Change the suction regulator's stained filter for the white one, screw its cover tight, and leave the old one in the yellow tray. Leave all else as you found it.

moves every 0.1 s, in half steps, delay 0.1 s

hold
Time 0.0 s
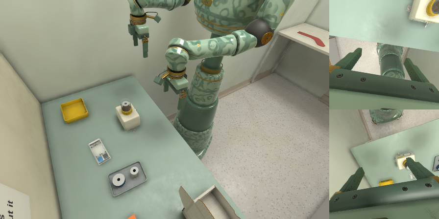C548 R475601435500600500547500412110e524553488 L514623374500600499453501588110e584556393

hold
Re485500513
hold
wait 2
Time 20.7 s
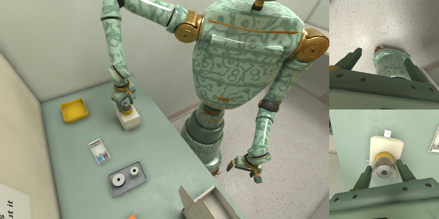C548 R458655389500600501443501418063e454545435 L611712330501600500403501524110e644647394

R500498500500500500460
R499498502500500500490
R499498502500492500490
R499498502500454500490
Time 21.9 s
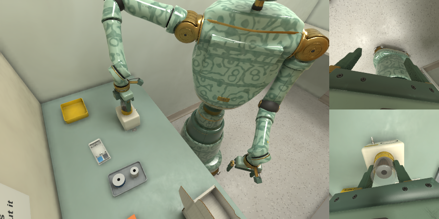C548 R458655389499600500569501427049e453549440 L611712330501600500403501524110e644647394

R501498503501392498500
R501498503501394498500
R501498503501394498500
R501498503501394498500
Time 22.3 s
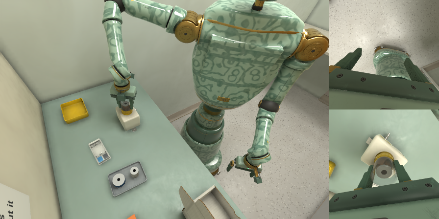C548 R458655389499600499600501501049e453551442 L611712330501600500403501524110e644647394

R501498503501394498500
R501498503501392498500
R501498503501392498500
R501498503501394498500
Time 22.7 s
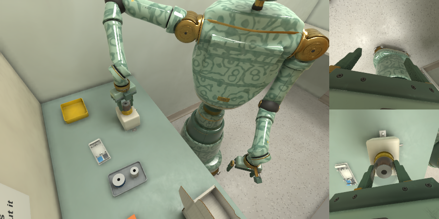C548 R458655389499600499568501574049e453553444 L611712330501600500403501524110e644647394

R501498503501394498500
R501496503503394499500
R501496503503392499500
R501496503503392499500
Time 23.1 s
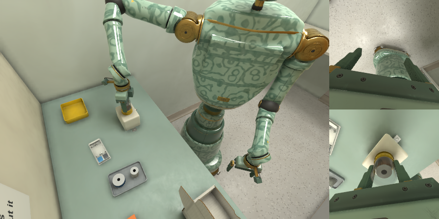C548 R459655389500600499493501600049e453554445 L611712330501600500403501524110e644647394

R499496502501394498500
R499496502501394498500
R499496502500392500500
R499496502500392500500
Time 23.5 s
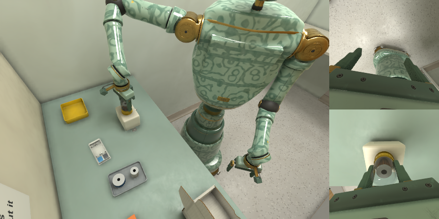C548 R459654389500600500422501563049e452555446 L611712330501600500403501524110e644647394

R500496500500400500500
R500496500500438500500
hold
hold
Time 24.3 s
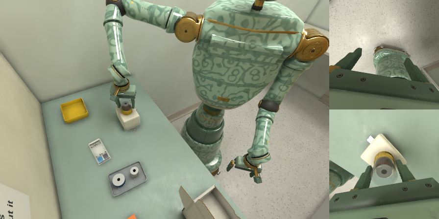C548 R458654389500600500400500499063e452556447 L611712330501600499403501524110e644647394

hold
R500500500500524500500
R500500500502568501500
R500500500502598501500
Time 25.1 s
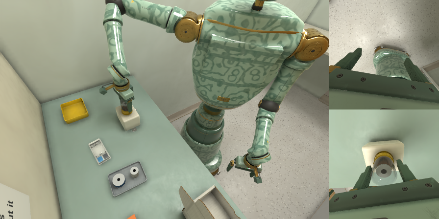C548 R459654389501600500442500581063e452555446 L611712330501600499403501524110e644647394

R500500500502608501500
R500500500502606501500e499500502
R500500500500606500500
R502498501499606502500
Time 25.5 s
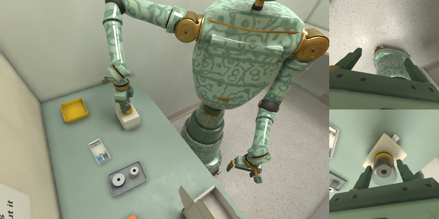C548 R458654389501600500520500598063e453554445 L611712330501600500403501524110e644647394

R501498503502606501500
R500498500500608500500
R500500500500608500500
R500500500502606501500
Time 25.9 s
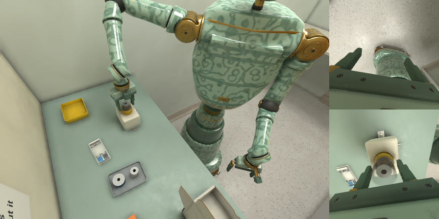C548 R458654389500600499585500552063e453552444 L611712330501600500403501524110e644647394

R500500500502606501500
R499500502500608500500
R500498500499606502500
R502498501500606500500
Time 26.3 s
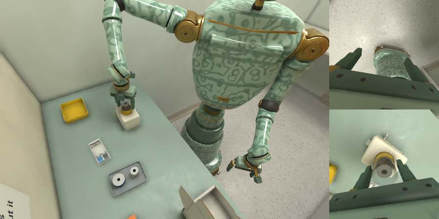C548 R458654389500600500597500474063e453550442 L611712330501600499403501524110e644647394

R502498501500608500500
R500500500500608500500
R500500500500606500500
R499498502502606501500
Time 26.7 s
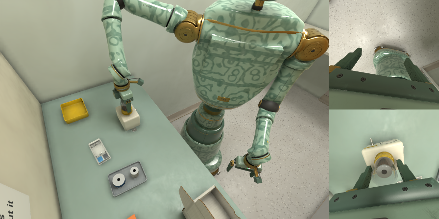C548 R458654389500600500547500412063e454547439 L611712330501600499403501524110e644647394

R500498500500606500500
R500500500500608500500
R502500501500606500500e504488486
R500498500499582502500
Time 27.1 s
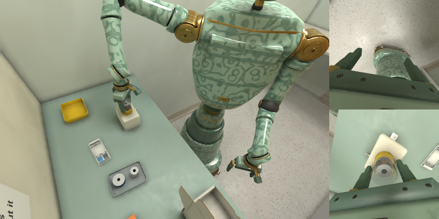C548 R458654389500600501467501406063e454544435 L611712330501600499403501524110e644647394

R500498500500538500500
hold
R501500503500500500500
hold
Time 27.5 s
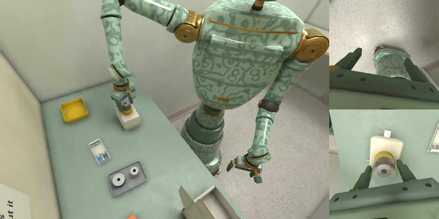C548 R458654389500600500443500418063e455543434 L611712330501600499403501524110e644647394

hold
R500498500500500500460
R500500500500500500460
R500500500500500500460
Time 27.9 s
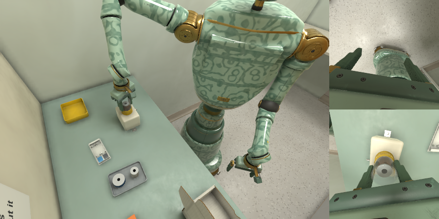C548 R458654389500600500443500418050e455542434 L611712330501600500403501524110e644647394

R502500501500500500490
R502500501500474500490
R502500501500432500490
R502500501500404500500
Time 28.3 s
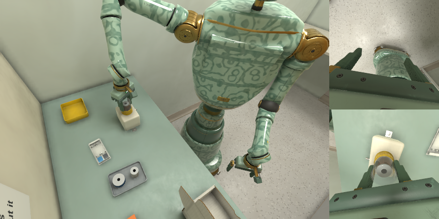C548 R458654389500600500456500410049e455543434 L611712330501600500403501524110e644647394

R502498501500394500500
R502498501500392500500
R502498501500392500500
R502498501500392500500
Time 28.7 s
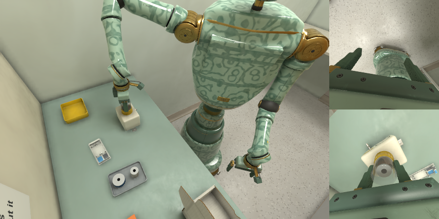C548 R458654389499600500534500406049e454546438 L611712330501600500403501524110e644647394

R501498503501394498500
R501498503501394498500
R503498504501394498500
R503498504501392498500
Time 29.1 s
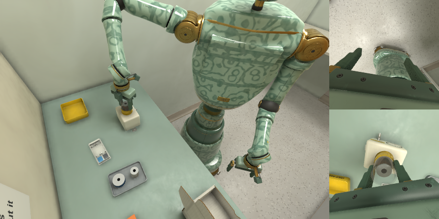C548 R458654389499600500592501461049e453549441 L611712330501600500403501524110e644647394

R501498503501392498500
R501498503501394498500
R501498503501394498500
R501496503501394498500
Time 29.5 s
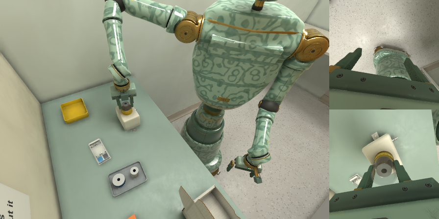C548 R458654389499600499592501540049e453551443 L611712330501600500403501524110e644647394

R501496503501392498500
R501496503501392498500
R501496503501392498500
R501496503501394498500
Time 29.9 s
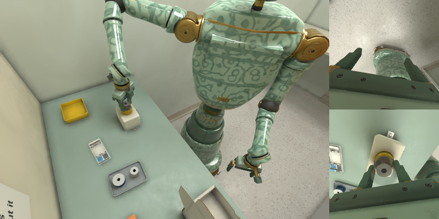C548 R459653389499600499533501594049e453552445 L611712330501600500403501524110e644647394

R499496502501394498500
R499496502501394498500
R499496502501394498500
R499496502503392499500
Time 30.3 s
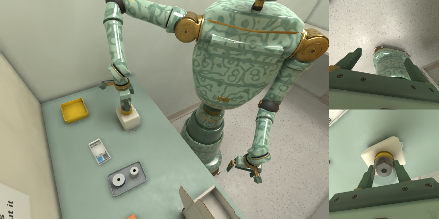C548 R459653389500600499454501589049e453554446 L611712330501600500403501524110e644647394

R499496502503392499500
R499496502501394498500
R500494500501394498500
R500492500500418500500
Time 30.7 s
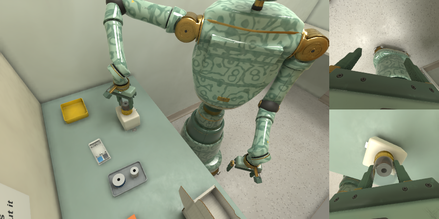C548 R458653389500600500404500527049e453555447 L611712330501600500403501524110e644647394

R502486501500462500500
R502488501500490500500
hold
hold
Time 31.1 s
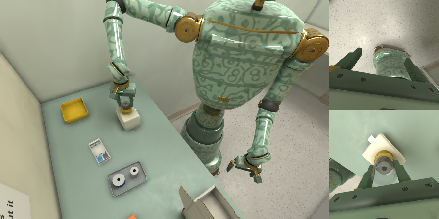C548 R459651389500600500400500499049e453554447 L611712330501600500403501524110e644647394

hold
R500476500
R500452500500502500500
R498430499500514500500
R490420498500526500500
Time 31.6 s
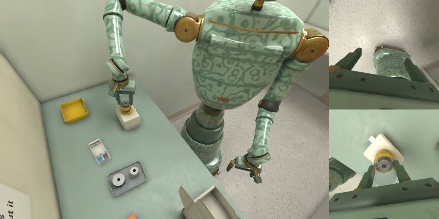C548 R458646389500600500400500500049e454549448 L611712330501600500403501524110e644647394

R460446490501530498500
R429484482501530498500
R414516477502532501500
R414538477501532503500
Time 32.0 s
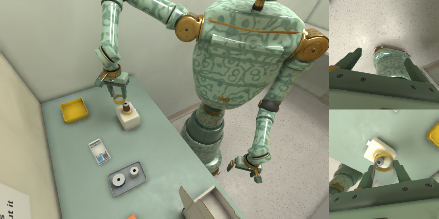C548 R450635387501600500402501521049e456543449 L611712330501600499403501524110e644647394

R420550478499532502500
R426558479499532502500
R437570484499532502500
R450580490499534502500
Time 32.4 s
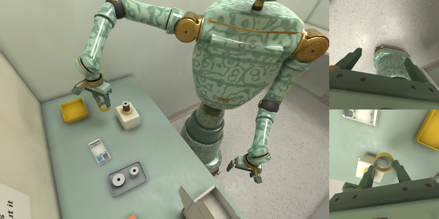C548 R432645382502600500410501544049e451561445 L611712330501600499403501524110e644647394

R468586494501534503500
R485584495501532503500
R495568496500532504500
R499546497500530504500
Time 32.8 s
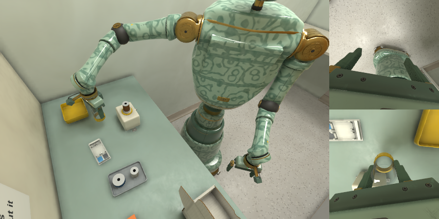C548 R424663380502600500425501566049e453588443 L611712330501600499403501524110e644647394

R500524500499518502500
R502508501500506500500
hold
R500498500
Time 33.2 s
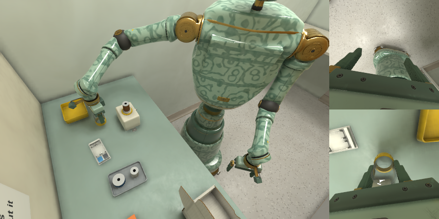C548 R424669380501600500435500576049e454592442 L611712330501600499403501524110e644647394

R500500500500502500500
R500512500500516500500
R500524500500530500500
R503528499500536500500
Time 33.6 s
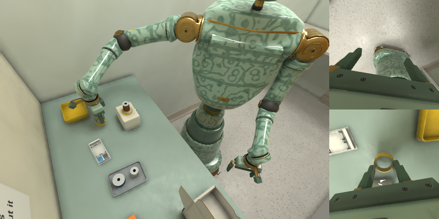C548 R424670380501600500439500579049e454593442 L611712330501600499403501524110e644647394

R500526500499536502500
R500522500499536502500
R502516501500532500500
R500508500500520500500
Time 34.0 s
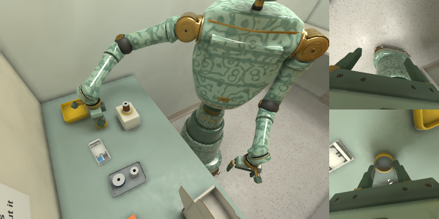C548 R424676380501600500463501593049e455597441 L611712330501600499403501524110e644647394

hold
hold
R501502503500500500514
hold
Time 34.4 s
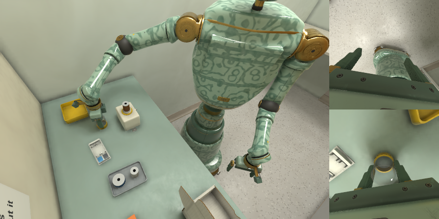C548 R424677380500600499472501596049e455598440 L611712330501600499403501524110e644647394

hold
hold
R500496500502500501500
R498478499498510508500
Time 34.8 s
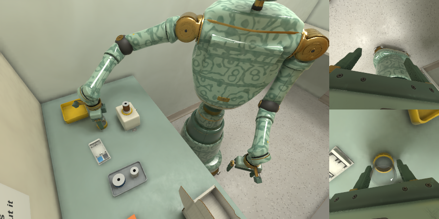C548 R424677380500600499472501596063e455598441 L611712330501600499403501524110e644647394

R496454500497520516500
R495430502496524518500
R497414501498526519500
R512410503498526519500
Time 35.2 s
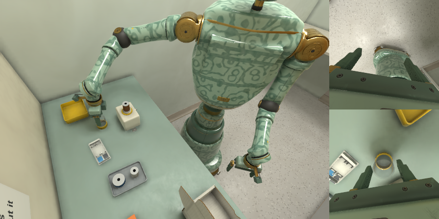C548 R423668380490600498484500599063e453588444 L611712330501600500403501524110e644647394

R531416510500524520487
R551428517500524520500e502384492
R567438522500526520500e509406495
R576448527502526519500e510432493
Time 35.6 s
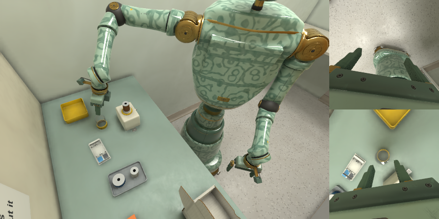C548 R429650382475597500503501600050e451562444 L611712330501600500403501524110e644647394

R582462527505524518500e507458486
R585478526505524518500
R581498525505524518500
R553520518506520516500e485564480
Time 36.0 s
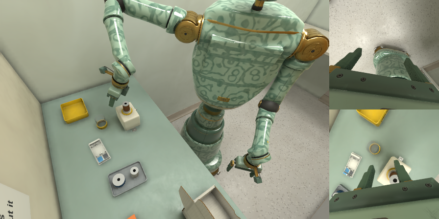C548 R447642387462592508522501598050e453552441 L611712330501600499403501524110e644648394

R518534513506516511500
R502540510504516511500
R501542507504516511500
R503538504507520514500e512474398
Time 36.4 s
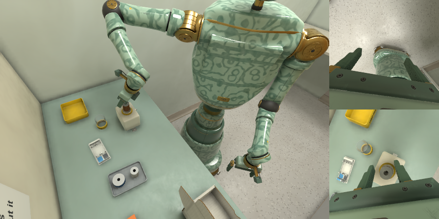C548 R454648390454587517535501594050e451560433 L611712330501600499403501524110e644647394

R503530504507520514500e516482404
R501516503e510492450
Re502496492
hold
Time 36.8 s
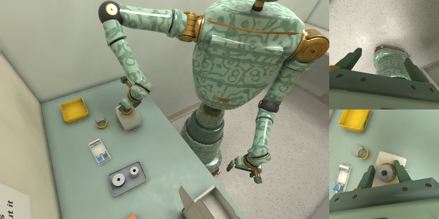C548 R455655390449582526546500589050e453556415 L611712329501600500403501524110e644647394

hold
R501498498500500500480
hold
R501500503500500500496
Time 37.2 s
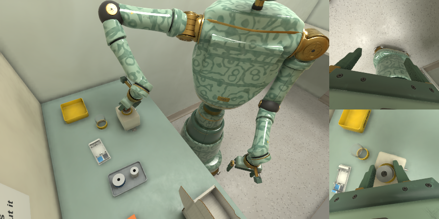C548 R455655391449582526546500589033e453556416 L611712330501600500403501524110e644647394

hold
R500490500500498500500
R501468498500490500500
R491446500500484500500
